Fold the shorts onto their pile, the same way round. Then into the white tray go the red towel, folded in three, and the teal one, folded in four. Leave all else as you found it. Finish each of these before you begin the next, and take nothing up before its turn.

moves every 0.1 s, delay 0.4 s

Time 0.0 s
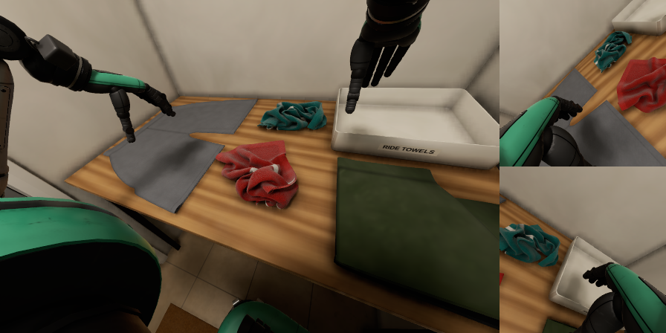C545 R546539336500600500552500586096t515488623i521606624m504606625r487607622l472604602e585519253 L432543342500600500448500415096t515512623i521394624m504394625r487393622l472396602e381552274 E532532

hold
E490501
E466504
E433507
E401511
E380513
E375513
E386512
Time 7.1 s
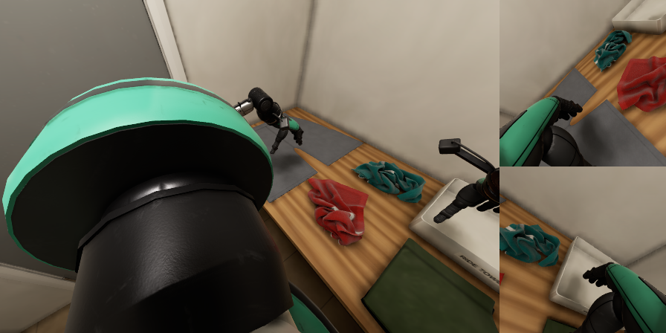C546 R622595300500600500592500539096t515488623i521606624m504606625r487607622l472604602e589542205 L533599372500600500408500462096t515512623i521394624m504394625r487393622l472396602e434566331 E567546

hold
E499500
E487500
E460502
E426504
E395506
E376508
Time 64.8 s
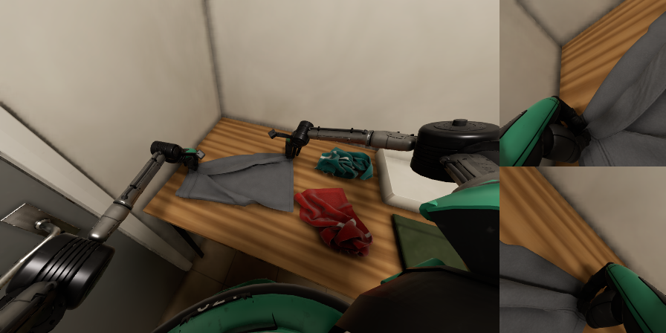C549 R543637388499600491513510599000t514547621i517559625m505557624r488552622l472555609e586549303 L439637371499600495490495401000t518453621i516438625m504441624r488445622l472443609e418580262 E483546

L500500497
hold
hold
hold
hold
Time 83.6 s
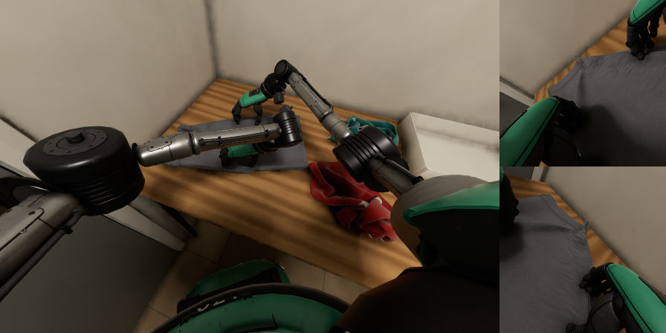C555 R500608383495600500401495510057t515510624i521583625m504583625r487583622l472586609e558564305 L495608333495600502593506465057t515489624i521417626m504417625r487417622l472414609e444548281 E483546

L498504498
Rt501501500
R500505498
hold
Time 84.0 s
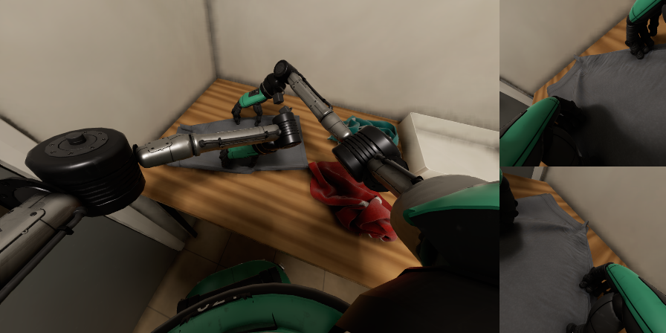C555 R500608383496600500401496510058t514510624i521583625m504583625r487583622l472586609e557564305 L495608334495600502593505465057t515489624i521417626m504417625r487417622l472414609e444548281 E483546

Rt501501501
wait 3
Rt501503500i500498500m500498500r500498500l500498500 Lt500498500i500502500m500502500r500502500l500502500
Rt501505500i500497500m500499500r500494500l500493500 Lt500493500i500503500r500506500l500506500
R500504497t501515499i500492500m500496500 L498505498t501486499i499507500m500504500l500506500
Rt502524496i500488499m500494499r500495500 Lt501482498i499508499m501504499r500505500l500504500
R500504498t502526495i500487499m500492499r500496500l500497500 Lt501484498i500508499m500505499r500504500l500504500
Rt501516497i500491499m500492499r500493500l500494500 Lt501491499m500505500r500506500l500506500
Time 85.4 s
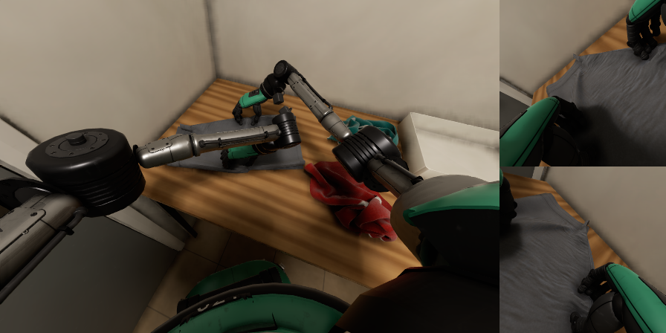C555 R500608383496600500401496510029t516530622i521570624m504576625r487576622l472578609e557564305 L495609333495600502593505465036t515475623i521426625m504422625r487424622l472422609e443548281 E483546

Rt499494502i500501501m500498500 Lt500502500l500502500
R501505498t499494502r500498500l500498500 Lt500503501r500501500
hold
Rt499492502i500503501m500501501r500502500l500502500 L499505498t499504501i500499500m500499500r500498500l500498500
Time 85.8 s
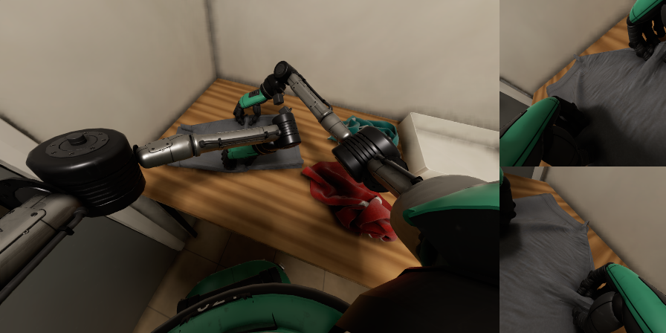C555 R500608383495600500401495510020t516533622i521566624m504570625r487566622l473569609e557565305 L495609334495600502593505465032t516474623i521428625m504426625r487430622l472429609e444548281 E483546

Rt499488502i500508501m500505501r500509500l500509500 L499505498t499507501i500496501m500497501r500494500l500494500
Rt499485502i500510501m500507501r500511500l500512500 Lt499509501i500495501m500496501r500491500l500491500
R502505498t499485502i500509500m500506500r500510500l500510500 Lm500497500
Rt499485502i500507500m500504500 L499504498t499510501i500497500
Rt499486501m500503499 Lt500511501
R502505498t499486501m500501500 L499505498t500511501
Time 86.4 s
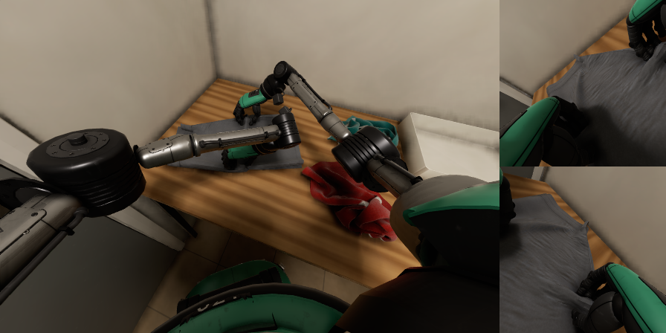C555 R500608383495600500401495510024t516530623i521568625m504571625r487567622l472569609e557564306 L495609334495600502593505465033t516474623i521427625m504426625r487429622l472428609e444548281 E483546

Rt499487501i500499500m500499500 Lt500510501
Rt500488500 Lt500510501i500501500
Rt500497500i500497500m500498500r500498500l500498500 Lt500504501i500503500m500502500r500502500l500502500
Rt501505500r500495500l500495500 L500504498t501496500m500501500r500505500l500505500
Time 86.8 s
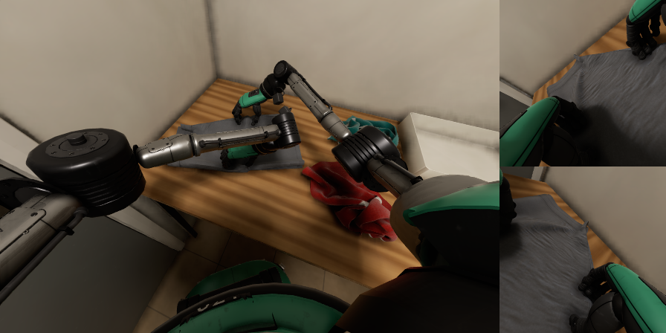C555 R500608383495600500401495510041t515522624i521578625m504578625r487577622l472579609e557564306 L495609334495600502593505465041t515479624i521423625m504423625r487423622l472421609e444548281 E483546

Rt501516498i500493499m500497499 Lt501487498i500506499m500503499r500505500
Rt502525495i500489498m500494499l500497500 L499505498t502483496i500508498m500504499r500504500l501504500
Rt502527493i500487497m500493498r500497500l500497500 Lt502484496i500508498m500505499r500503500l501503500
R499503497t501516496m500493499r500495500l500495500 Lt501490498m500505500r500504500l500503500
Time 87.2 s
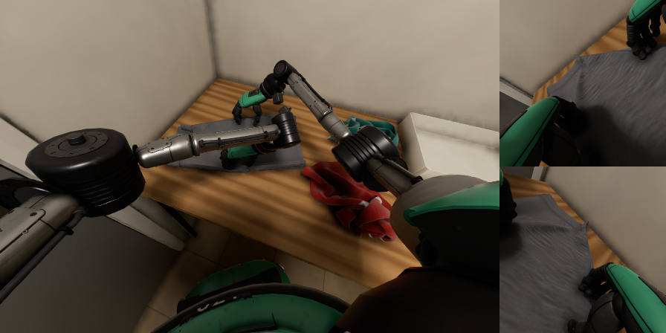C555 R500608383495600500401495510046t515516624i521577625m504576625r487577622l472579609e557564306 L495608334495600502593505465043t515482624i521424625m504423625r487423622l472422609e444548281 E483546

Rt500502500i500496500r500494500l500494500 Lt500498500i500502500r500504500l500503500
R500503498t500496503i500498501m500497501r500495500l500495500 L498503497t499503502i500500501m500502500l500503500
Rt500494503i500499501r500496500l500496500 L499504497t499504502r500503500l500503500
R501504497t499495502r500497500l500497500 Lt499505502i500499501m500501500
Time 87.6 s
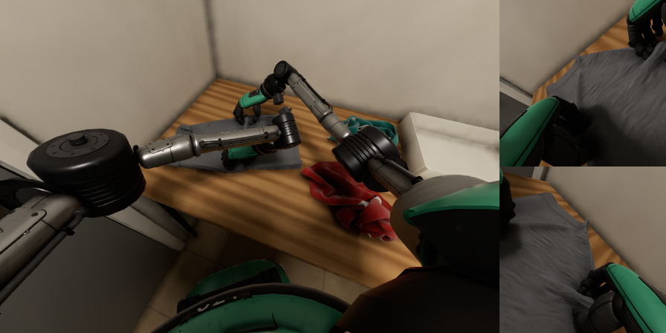C555 R500609383495600500401495510016t516538620i521566624m504571624r487572622l472574609e557564305 L495609333495600502593505465023t516467621i521432624m504427624r487429622l473427609e444548281 E483546

R501505497t499495501m500498500r500497500l500497500 Lt499505502r500502500l500502500
Rt500495501i500501500 L498505498t499506502
R501505498t500495502 Lr500502499
Rt500494502i500502500m500500501r500501500l500502500 L499505498t499506501i500498500r500500499l500499500
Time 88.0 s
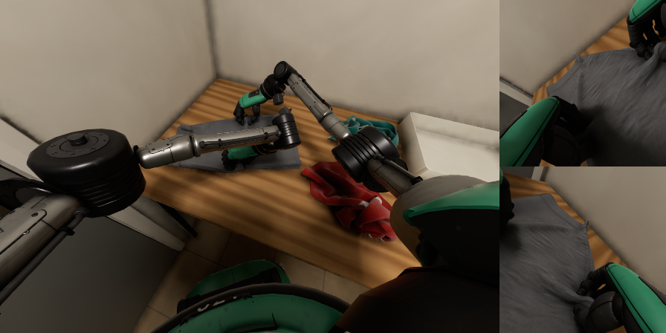C555 R500608383495600500401495510014t516537622i521564624m504568625r487565622l472567609e557565305 L495609334495600502593506465020t517466622i521433624m504429624r487433622l472431609e444548281 E483546

Rt499490502i500504501m500502500r500506500l500506500 Lt499508502m500500501r500497500l500496500
Rt499488502i500506501m500504500r500508499l500508500 L499504498t499509502i500497501r500494500l500494500
Rt499488502 Lt499509502
Rt500488502i500505501m500503501 L499505498t499510501
Ri500501501m500500501r500499500l500499500 Lt499508501i500501500m500503500r500501500l500501500
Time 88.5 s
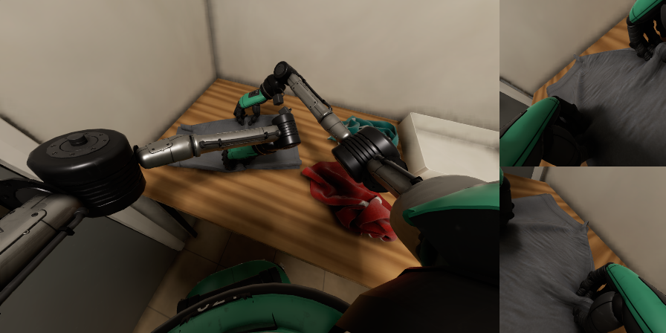C555 R500608383495600500401495510016t516535622i521565624m504567625r487563622l472565609e557565305 L494609334495600502593506465022t516468623i521432625m504429625r487435621l472433609e444548281 E483546

Rt500489502m500499500 Ll500502500
Rt500495502i500497500m500497500l501497500 Lt499503501i500503500m500504500r500502500l500503500
R502505498t500500501i500496499m500498500r500495500l501495500 Lt500498500i500504499m500502499r500506500l500506500
Rt501512497i500491497m500496498r500494500l500495500 L500504497t501486497i500509498m500505498r500506500l500506500
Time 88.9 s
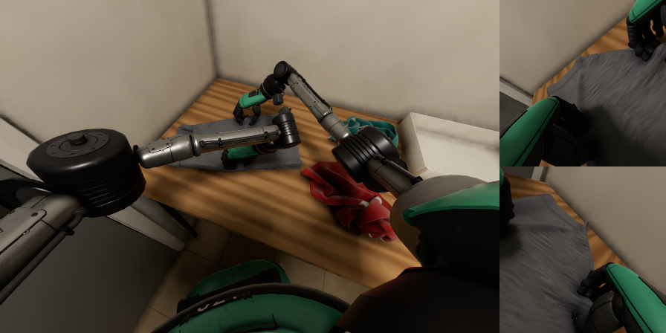C555 R500608383495600500401495510025t515530623i521570625m504571625r487570621l472572609e557565306 L495609334495600502593506465027t516472624i521430626m504429625r487429621l472427609e444548281 E483546

Rt502522493i500486496m500493498r500495500l500496500 Lt502476492i499514496m500508497r500505500
Rt502522492i500487496m500493498 L498504498t502475491i499514496m500508498r500503500l500503500
Rt502519492i499488496m500493498r500498500l500498500 Lt502481492i500512496m501507498r500503500l500503500
Rt502512495i499490497r500497500l500497500 L498504498t501489496i500509497m501504499r500503500l500503500
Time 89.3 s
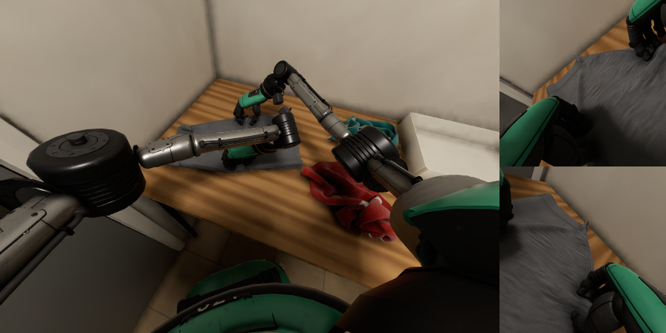C555 R500608383495600500401495510023t515529623i521567625m504569625r487566621l473568609e557564306 L495609334495600502593505465024t515472623i521434625m504432625r487434621l472432609e444548281 E483546

R500504497t501508497i499492498m500497499l500497500 Lt500495498i500507498m500502500r500503500l500503500
Rt501504499i500494499m500498500r500498500 Lt499499500i500505499m500500501r500504500l500503500
Rt501501501i500496500m500498501r500498500l500498500 Lt499503501i500503500
R500505498t501500501r500498500l500498500 Lt499503502
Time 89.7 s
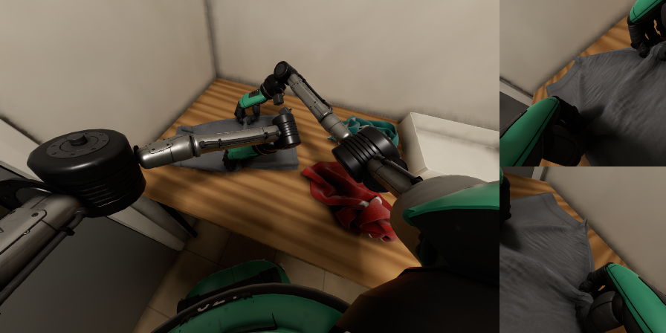C555 R500609383495600500401495510004t516543620i521560623m504563623r487562621l472564609e557565305 L495609333495600502593506465002t517456620i521440624m504440623r487438621l472437609e444548281 E483546

Rr500498500l500498500 L499505498t499503502i500502500m500499501l501501500
Rt501503500i500496499m500498500r500498500l500498500 Lt499500501i500503500m500500501
R501505498t501507498i500494498m500497499 Lt500492497i500506498m500502500r500502500l500501500
Rt501511496i500492497m500496498 Lt501486494i499510497m500504499l500501500
Rt503519491i499486495m500493497r500499500l500499500 Lt501480491i499513495m500506498r500502500l500502500
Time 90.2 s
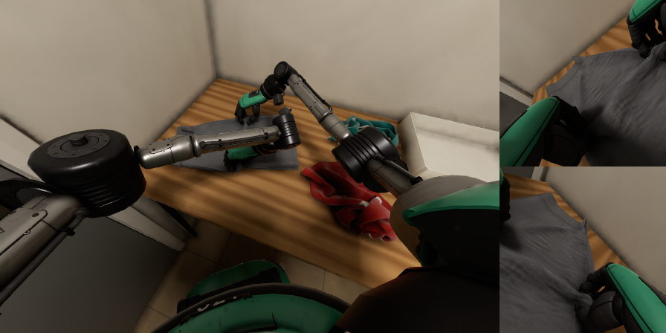C555 R500608383494600500401495510005t516541621i521559624m504562624r487559621l472560609e557565305 L494609334495600502593506465004t517460621i521441624m505440623r487442622l472440609e444549281 E483546

Rt503523489i499484494m501492497 L499504498t502476488i499516494m500507498l500501500
Rt504528485i499481492m501490496r500499500 Lt503472485i499519492m500508497r500502500l500501500
Rt504529484i499480491r500499500l500499500 Lt504471484i499520492m500509497r500503499l500501500
Rt504529483i498479491m500489496r500498500 Lt504471483i501522491m500509496l500502500
Rt504530483l500498500 L498505497m501509496r501503499l500502500
Rr500498500 L498505497t505471483i504523491m501509496r501503500l500502500
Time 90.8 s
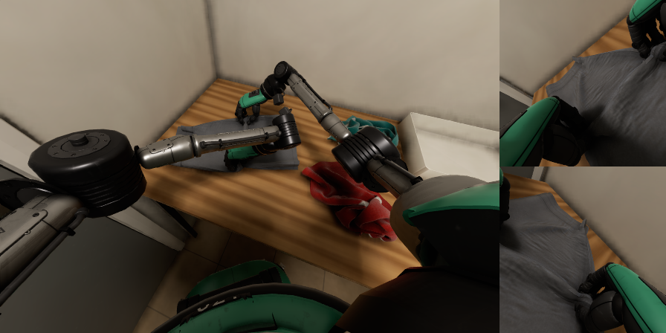C555 R500608383495600500401495510003t516542621i521559625m504561624r487557621l472558609e557565305 L495609334495600502593506465000t517457621i520441624m504442624r487443622l472442609e444549281 E483546

R501505497i497478491m501489495
Rm501488495r500498500l500499500 Lt505470483m501510496r500503500l500501500
Ri499477490 L499505498t504469482i501523490l500501500
Rt507531482 Ll500501500
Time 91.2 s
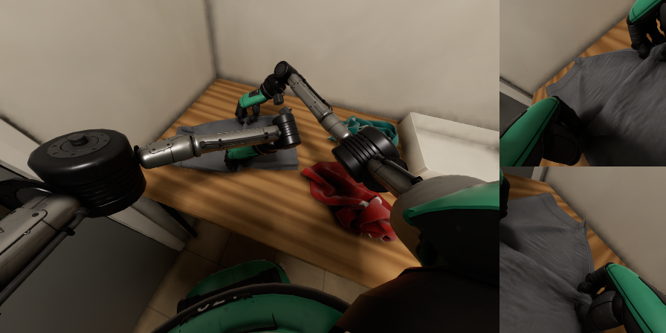C555 R500608383494600500401494510002t517543621i523559625m504560625r487555622l472557609e557565305 L494609334495600503593506465000t515456621i516441625m504444624r487445622l472444609e444548281 E483546

Ri501476490m500488495l500499500 Li499524490m500510496
R500505498i495478490r500499500
Rt504532482i496477490r500499500 L499504499r500502499l500501500
Lt501468481m501510495
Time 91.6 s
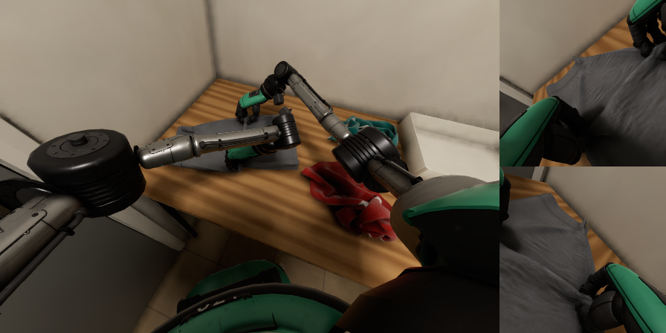C555 R500608383494600500401494510002t516542622i522559625m505559625r487554622l472555609e558565305 L494609334495600502593506465000t518456622i521442625m505444624r487447622l472446609e444549281 E483546

R501505498r500499500l500499500 Li496524489r500502500l500501500
Rt504533481r500498500 Lt501467481
Rm500488495
R501505498
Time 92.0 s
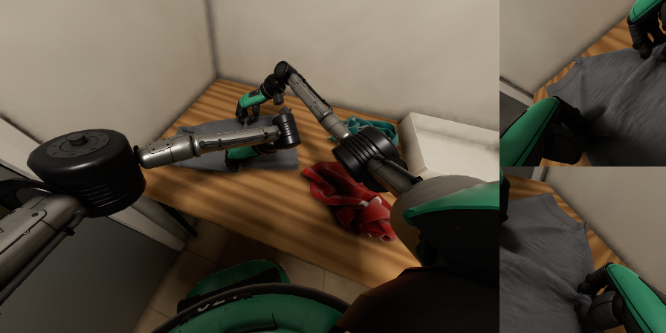C555 R500608383495600500401495510001t517542622i524558625m504559625r487553622l472555609e557565306 L494609334495600502593506465000t519457622i523442626m504445624r487448622l472447609e444548281 E483546

R501499498i496477489e493493501 L499499498m500510495r500502499l500501500e519506494
R501490498501500500500e489484499 L499491498e521507488
R500479497i497476489e486474498 L498482497i497525488m500511495e523501484
R500471496t505533481m502488494e485467499 L498475495501500500500e525494484
R500473495e486466501 L499476495e526491485
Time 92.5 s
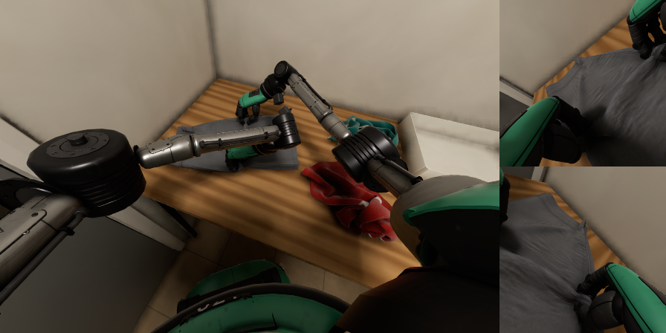C555 R500608383495600500401495510001t517542622i524558626m503558625r487552622l472554609e557565305 L494608334495600502593506465000t519456622i523442626m505445624r487449622l472447609e444549281 E483546

R499477496i500475489e487466501 L498479497i499526488e527488487
R500481497500500499500e487465502 L498482498e527485488
R500483497t505533481e488464502 L497483496e528482489
R500482496l501499500e488463502 L497482495499500501500t502467481e529482489
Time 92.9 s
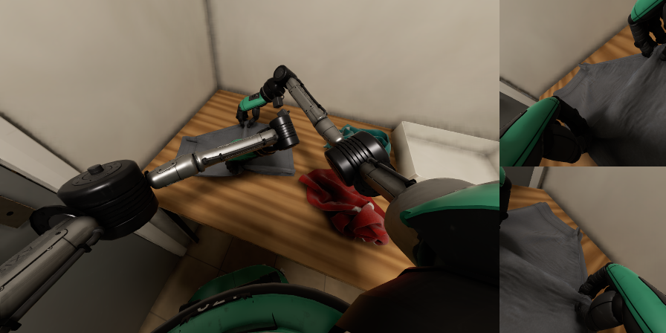C553 R499607386494600501401494510001t515542622i520559626m504558625r487551622l472554609e553567307 L493608337495600503593506465000t519456622i520442626m505446625r487450621l472448609e444560278 E483546

R500484495e487463503 L497485495e531483488
R500491494500500499500m500488494e486465503 L498492495499499500500e532487487
R500499495e490476505 L498499496t502467480r500501500l501501500e529492492
Rt505534480 Li499527488
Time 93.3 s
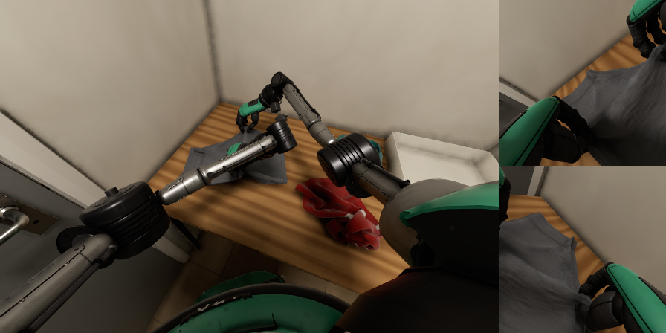C551 R497609390495600501401495510001t515542622i520559626m505558625r487551622l472554609e548566308 L492610340495600503593505464000t519456622i520442626m505446625r487450621l472448609e446567276 E483546

Ri500474488
R501497496500501500500
Rr500499499
Rm501487494
